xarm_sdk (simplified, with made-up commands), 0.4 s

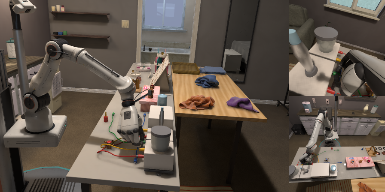R 652 -343 42, 37 7 -92, -25 -95 -18, 0, tips 24 51 154, 26 80 157, 9 64 89, -15 62 79, -31 59 72. Base. Camera 547 -1403 672, 9 94 -34, 100 -8 4
arm.set_servo_cartesian([651.9, -342.6, 42.5, -169.2, -19.7, -18.4])
arm.set_gripper_position(0)
arm.move_thumb(23.8, 51.4, 154.2)
arm.move_index(25.8, 79.6, 156.6)
arm.move_middle(9.3, 64.0, 89.0)
arm.move_ring(-14.7, 61.7, 78.9)
arm.move_little(-31.4, 59.5, 71.6)
base.move(0.0, 0.0, 0.0)

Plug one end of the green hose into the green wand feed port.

arm.set_servo_cartesian([662.0, -344.3, 44.8, -169.7, -19.2, -21.1])
arm.move_thumb(28.0, 67.1, 147.2)
arm.move_index(28.9, 63.7, 147.8)
arm.move_middle(9.3, 64.0, 89.1)
arm.move_ring(-14.4, 61.5, 79.2)
arm.move_little(-31.2, 59.4, 71.4)
base.move(0.2, -0.1, 0.0)
